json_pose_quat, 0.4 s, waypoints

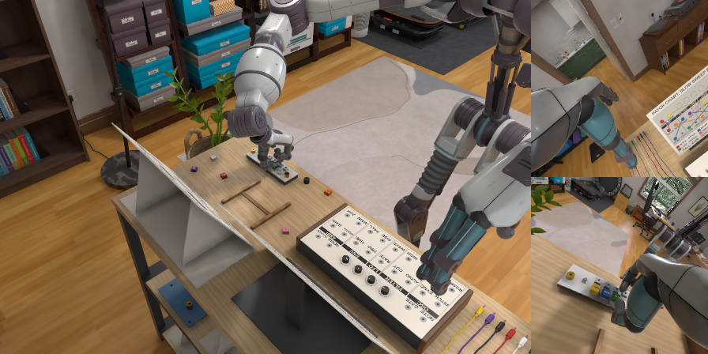R 610 -242 43, 0 0 -100, -100 -9 0, 9, tips 24 38 134, 26 78 136, 9 55 80. L 771 487 483, 0 0 -100, -100 0 0, 119, tips 22 14 152, 30 -130 154, 6 -130 154. Base. Camera 1186 669 936, -38 -65 -66, -86 52 -1
{"right": {"position": [0.610, -0.242, 0.043], "rotation": [0.001, -0.738, 0.675, 0.000], "gripper": 0.009, "thumb": [0.024, 0.038, 0.134], "index": [0.026, 0.078, 0.136], "middle": [0.009, 0.055, 0.080]}, "left": {"position": [0.771, 0.487, 0.483], "rotation": [0.000, 0.707, -0.707, 0.000], "gripper": 0.119, "thumb": [0.022, 0.014, 0.152], "index": [0.030, -0.130, 0.154], "middle": [0.006, -0.130, 0.154]}, "base": [0.000, 0.000, 0.000]}

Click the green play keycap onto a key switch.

{"right": {"position": [0.611, -0.237, 0.046], "rotation": [0.000, -0.735, 0.678, 0.000], "gripper": 0.007, "index": [0.026, 0.078, 0.135], "middle": [0.008, 0.054, 0.092]}}
